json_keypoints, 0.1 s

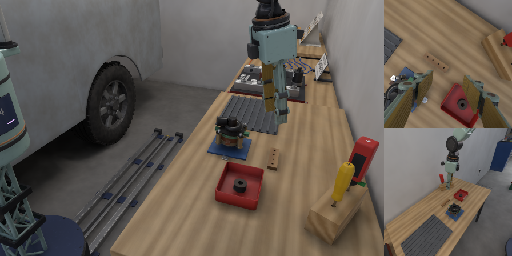R 977 222 224, 19 10 -98, 45 -89 -1, 70. Base. Camera 985 -552 568, -28 83 -49, 94 33 2
{"arm": {"points": [954.6, 209.2, 341.0, 957.1, 261.9, 224.2, 997.5, 181.1, 223.5]}, "base": [0.0, 0.0, 0.000]}

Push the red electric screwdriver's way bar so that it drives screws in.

{"arm": {"points": [990.8, 168.7, 358.4, 994.9, 226.1, 243.8, 1046.1, 151.8, 243.9]}, "base": [0.0, -0.2, 0.000]}
